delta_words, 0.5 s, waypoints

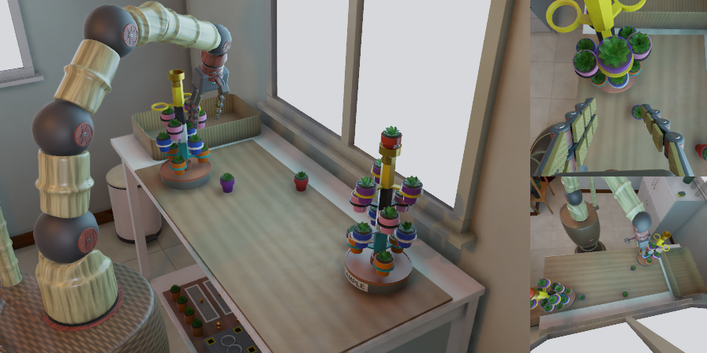R -197 703 1585, -20 94 27, 83 2 55, 66. Base. Camera 992, -1 50 87, 100 2 0

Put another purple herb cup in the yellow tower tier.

R right 56 down 180 away 19 tipnear 10 cw 29 tipright 5 close 1 B500500500
